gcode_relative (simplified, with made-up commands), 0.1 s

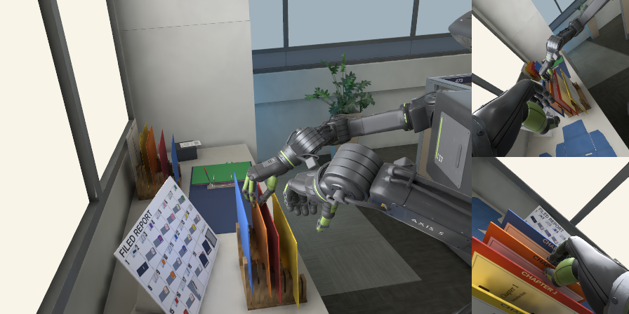R 584 12 271, 28 9 -96, 92 27 29, 0, tips 15 37 123, 21 49 124, 5 50 123, -12 50 121, -28 52 110. L 441 274 392, 9 -23 -97, -34 91 -25, 29, tips 15 -25 124, 21 -69 125, 4 -69 125, -12 -70 122, -27 -72 109. Base. Camera 488 887 775, 15 -91 -38, -99 -13 -7

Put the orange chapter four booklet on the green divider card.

T1 G91 G1 X-0.4 Y-0.4 Z14.8 A-0.7 B1.8 C0.8 S0.0
T2 G91 G1 X0.0 Y0.0 Z0.0 A0.0 B0.0 C0.0 S28.9
